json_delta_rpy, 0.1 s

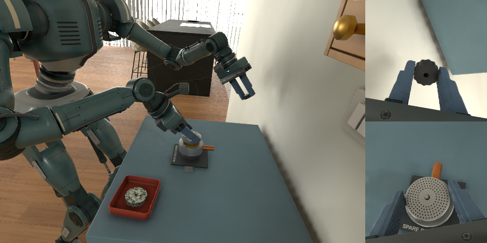R 523 -23 84, 54 47 -70, 66 -75 1, 59. L 636 212 157, 64 -1 -76, -71 38 -60, 31. Base. Camera 717 -585 431, -33 82 -46, 91 40 6

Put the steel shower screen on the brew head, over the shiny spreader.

{"right": {"position": {"x": 0.0, "y": -0.1, "z": -2.3}, "grip": 0.48}, "left": {"grip": 0.23}}
